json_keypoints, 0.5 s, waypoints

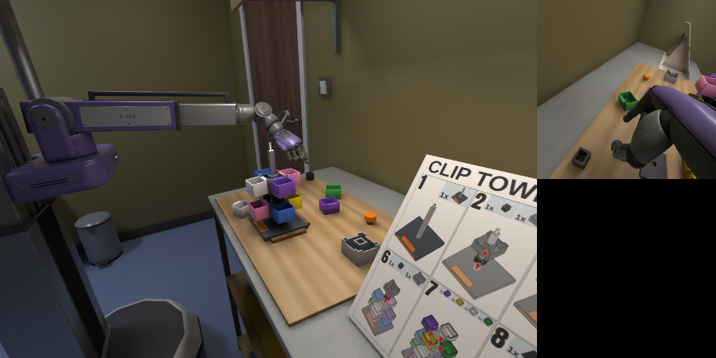R 798 -178 115, 41 1 -91, 6 -100 2, 16, tips 15 23 122, 15 72 123, 7 36 87, -8 31 79, -18 32 70. Base. Camera 342 -1020 395, 33 88 -34, 92 -38 -10
{"arm": {"points": [748.8, -179.1, 224.8, 796.5, -160.2, 114.8, 798.8, -196.4, 115.5], "thumb": [15.2, 23.0, 121.7], "index": [15.3, 72.3, 123.2], "middle": [6.6, 36.4, 87.0], "ring": [-8.3, 31.5, 78.6], "little": [-18.1, 32.4, 70.5]}, "base": [0.0, 0.0, 0.000]}

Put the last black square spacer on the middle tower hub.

{"arm": {"points": [770.8, -144.4, 187.4, 826.0, -123.2, 81.4, 828.1, -159.4, 81.4], "thumb": [15.1, 23.3, 121.7], "index": [15.2, 72.8, 123.2], "middle": [6.6, 36.4, 87.1], "ring": [-8.3, 31.3, 78.1], "little": [-17.6, 32.9, 70.6]}}
